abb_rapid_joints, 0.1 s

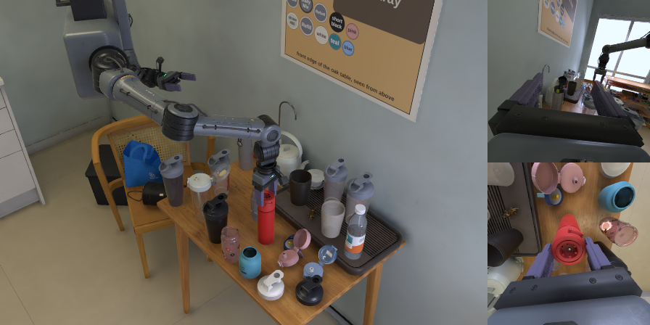R joints 82 60 -101 73 -71 1 -23, 506 -495 220, 0 0 -100, -81 -59 -1, 60. L joints 10 72 -88 131 50 23 -148, 314 147 353, 70 -70 18, -71 -71 0, 94. Torso joints 538. Base. Camera 170 -1763 1410, 16 77 -62, 98 -21 -2
T_ROB_R: MoveAbsJ [81.6,59.7,-101.0,72.7,-71.1,1.4,-22.8], vmax, fine, tool0;
T_ROB_R: g_MoveTo 60.3;
T_ROB_L: MoveAbsJ [10.0,72.3,-87.9,130.9,50.5,22.9,-147.9], vmax, fine, tool0;
T_ROB_L: g_MoveTo 94.0;
Set_torso [538.1];
Set_base [0.0,0.0,0.0];

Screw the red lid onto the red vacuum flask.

T_ROB_R: MoveAbsJ [78.3,59.9,-97.6,72.1,-71.6,0.0,-0.7], vmax, fine, tool0;
T_ROB_R: g_MoveTo 50.3;
T_ROB_L: MoveAbsJ [9.8,72.3,-88.1,130.7,50.7,23.2,-147.9], vmax, fine, tool0;
Set_torso [539.8];
Set_base [-0.1,0.0,0.0];
